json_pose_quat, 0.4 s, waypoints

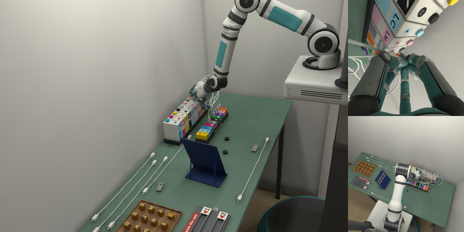R 689 -7 987, 74 -35 -58, 51 -26 82, 5, tips 0 -10 141, 12 -5 149, 9 6 143, -8 6 143, -12 -5 149. Base. Camera -80 1467 1775, 46 -75 -48, -87 -48 -10
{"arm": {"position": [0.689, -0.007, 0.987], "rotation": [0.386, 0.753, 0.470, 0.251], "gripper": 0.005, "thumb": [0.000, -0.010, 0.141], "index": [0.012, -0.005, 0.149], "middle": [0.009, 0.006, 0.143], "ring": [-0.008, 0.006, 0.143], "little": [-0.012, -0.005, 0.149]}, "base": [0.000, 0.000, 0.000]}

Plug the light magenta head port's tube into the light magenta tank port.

{"arm": {"position": [0.704, -0.013, 0.973], "rotation": [0.389, 0.750, 0.471, 0.251], "gripper": 0.000, "thumb": [0.000, -0.007, 0.139], "index": [-0.012, 0.004, 0.131], "middle": [-0.002, -0.002, 0.135], "ring": [0.001, -0.002, 0.135], "little": [0.014, 0.005, 0.131]}}
